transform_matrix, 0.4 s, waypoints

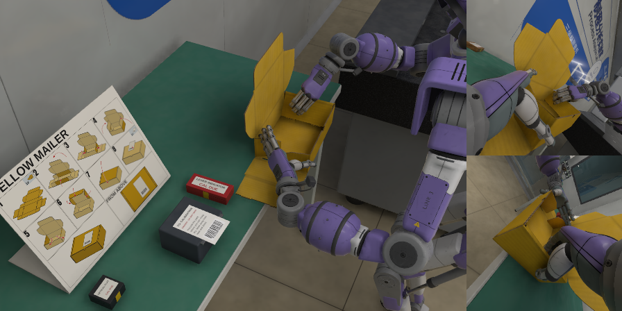R 504 -71 845, 47 6 -88, -5 100 4, 32, tips 15 23 125, 21 70 125, 4 69 125, -12 67 121. L 430 133 866, -12 -97 -21, -94 17 -28, 96, tips 4 13 121, 27 -143 97, 5 -153 102, -9 -150 91. Base. Camera 89 1122 1821, 35 -63 -69, -88 -48 -1
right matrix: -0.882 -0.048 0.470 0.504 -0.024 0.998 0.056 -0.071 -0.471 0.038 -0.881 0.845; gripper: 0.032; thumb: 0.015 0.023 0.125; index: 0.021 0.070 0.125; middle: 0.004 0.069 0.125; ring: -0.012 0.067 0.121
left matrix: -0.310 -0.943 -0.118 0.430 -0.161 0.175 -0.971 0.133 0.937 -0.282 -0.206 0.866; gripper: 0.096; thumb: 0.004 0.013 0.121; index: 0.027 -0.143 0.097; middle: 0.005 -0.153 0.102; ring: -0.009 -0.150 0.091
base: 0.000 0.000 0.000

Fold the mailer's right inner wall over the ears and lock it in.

right matrix: -0.865 -0.049 0.500 0.507 -0.025 0.998 0.055 -0.073 -0.502 0.035 -0.864 0.842; gripper: 0.014; thumb: 0.017 0.041 0.120; index: 0.021 0.061 0.123; middle: 0.004 0.065 0.124; ring: -0.012 0.066 0.121
left matrix: -0.271 -0.954 -0.132 0.429 -0.154 0.179 -0.972 0.131 0.950 -0.243 -0.195 0.861; thumb: 0.004 0.012 0.121; middle: 0.004 -0.153 0.102; ring: -0.021 -0.146 0.097
